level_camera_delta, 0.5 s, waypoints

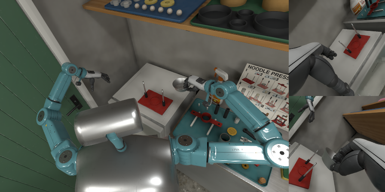R 131 675 598, -30 87 38, -53 -49 69, 0, tips 16 41 124, 22 54 125, 7 53 125. L -396 714 732, 0 100 0, -84 0 -54, 96, tips 15 12 123, 21 -106 124, 4 -106 125. Base. Camera 986, -12 76 64, 99 15 0

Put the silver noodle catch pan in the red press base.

R433528605502528499500t504536480i498484492m497481488 L500500500500500500500 B500500500
